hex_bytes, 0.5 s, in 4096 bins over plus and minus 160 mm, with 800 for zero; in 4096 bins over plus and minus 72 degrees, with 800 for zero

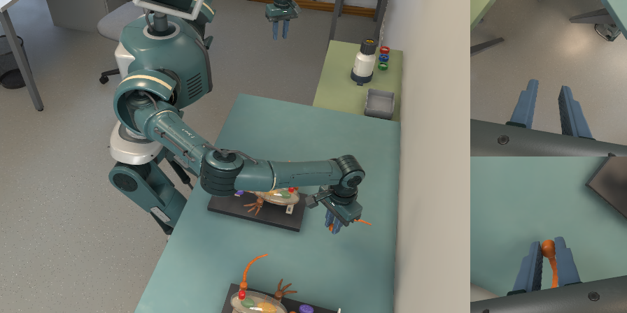R 263 949 691, -1 100 -1, -54 1 84, 17. L 173 843 1487, 0 100 -1, -95 0 -30, 27. Base. Camera 1014, 0 71 71, 100 -1 0

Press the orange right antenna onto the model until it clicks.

992A2F68F804801E5FEE1800800800800800800C20800800800
